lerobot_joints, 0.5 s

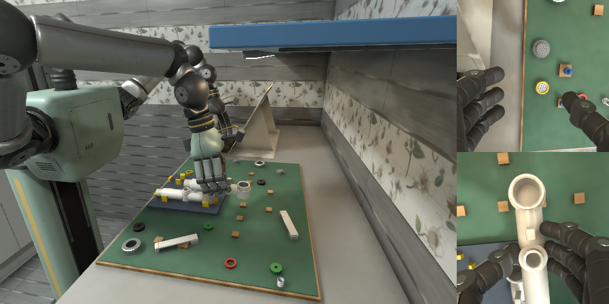R joints 133 26 -119 102 -71 22 -106, 578 -147 97, 25 -2 -97, -3 -100 1, 21, tips 0 -20 144, 23 16 146, 0 18 146, -23 19 147. L joints 144 47 -123 121 -66 23 -107, 502 206 106, 26 -13 -96, -3 -99 13, 60, tips 0 40 145, 23 -37 147, 0 -38 147, -23 -38 147. Torso joints 552. Base. Camera 711 -665 397, -19 91 -37, 98 20 -2
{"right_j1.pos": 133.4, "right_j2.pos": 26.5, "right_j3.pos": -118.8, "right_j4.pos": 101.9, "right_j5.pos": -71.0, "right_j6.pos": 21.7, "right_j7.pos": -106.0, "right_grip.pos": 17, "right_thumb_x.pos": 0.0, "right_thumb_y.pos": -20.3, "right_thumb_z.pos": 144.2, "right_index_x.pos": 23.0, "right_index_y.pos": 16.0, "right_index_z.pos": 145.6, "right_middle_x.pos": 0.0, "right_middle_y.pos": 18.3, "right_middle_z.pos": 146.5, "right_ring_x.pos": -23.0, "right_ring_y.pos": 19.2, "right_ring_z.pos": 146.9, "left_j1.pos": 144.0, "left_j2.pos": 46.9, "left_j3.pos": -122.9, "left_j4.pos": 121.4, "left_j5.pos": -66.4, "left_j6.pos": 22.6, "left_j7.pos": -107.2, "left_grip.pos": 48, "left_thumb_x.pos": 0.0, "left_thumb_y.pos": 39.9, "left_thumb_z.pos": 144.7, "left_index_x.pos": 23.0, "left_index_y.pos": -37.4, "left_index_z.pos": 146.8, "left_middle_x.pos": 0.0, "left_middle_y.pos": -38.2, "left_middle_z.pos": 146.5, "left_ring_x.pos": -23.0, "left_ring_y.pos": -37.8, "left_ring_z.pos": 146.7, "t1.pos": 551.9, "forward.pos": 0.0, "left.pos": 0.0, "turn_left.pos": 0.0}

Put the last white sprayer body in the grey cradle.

{"right_j1.pos": 134.1, "right_j2.pos": 16.8, "right_j3.pos": -108.8, "right_j4.pos": 111.7, "right_j5.pos": -71.0, "right_j6.pos": 24.0, "right_j7.pos": -84.6, "right_grip.pos": 5, "right_thumb_x.pos": 0.0, "right_thumb_y.pos": -7.0, "right_thumb_z.pos": 139.3, "right_index_x.pos": 23.0, "right_index_y.pos": 10.2, "right_index_z.pos": 143.7, "right_middle_x.pos": 0.0, "right_middle_y.pos": 6.9, "right_middle_z.pos": 142.5, "right_ring_x.pos": -23.0, "right_ring_y.pos": 14.0, "right_ring_z.pos": 145.1, "left_j1.pos": 144.0, "left_j2.pos": 47.0, "left_j3.pos": -122.9, "left_j4.pos": 121.4, "left_j5.pos": -66.4, "left_j6.pos": 22.6, "left_j7.pos": -107.2, "left_grip.pos": 48, "left_thumb_x.pos": 0.0, "left_thumb_y.pos": 40.0, "left_thumb_z.pos": 144.6, "left_index_x.pos": 23.0, "left_index_y.pos": -37.8, "left_index_z.pos": 146.2, "left_middle_x.pos": 0.0, "left_middle_y.pos": -38.3, "left_middle_z.pos": 146.5, "left_ring_x.pos": -23.0, "left_ring_y.pos": -37.6, "left_ring_z.pos": 146.2, "t1.pos": 551.2, "forward.pos": 0.0, "left.pos": -0.1, "turn_left.pos": 0.0}
